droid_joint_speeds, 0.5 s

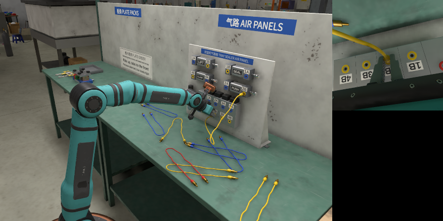R joints -19 7 99 5 23 -6, 845 284 962, 71 28 -64, -37 93 0, 12. Base. Camera 213 -944 1597, 25 88 -41, 96 -28 0

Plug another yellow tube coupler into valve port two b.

[0.00, -0.01, 0.00, 0.00, 0.00, 0.00, 0.78, 0.000, 0.000, 0.000]
